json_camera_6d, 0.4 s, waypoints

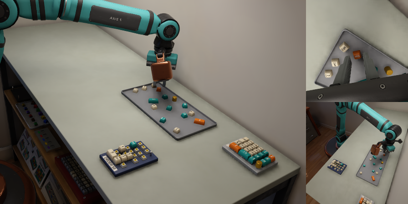R 26 -76 1354, -9 86 50, 99 15 -9, 26. Camera 658, 8 -86 -51
{"arm": {"position": [0.026, -0.076, 1.354], "rotation": [0.148, -0.488, 0.860, 0.985, 0.148, -0.085], "gripper": 0.026}}

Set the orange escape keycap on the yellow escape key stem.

{"arm": {"position": [0.024, -0.058, 1.364], "rotation": [0.147, -0.488, 0.860, 0.985, 0.148, -0.084], "gripper": 0.026}}
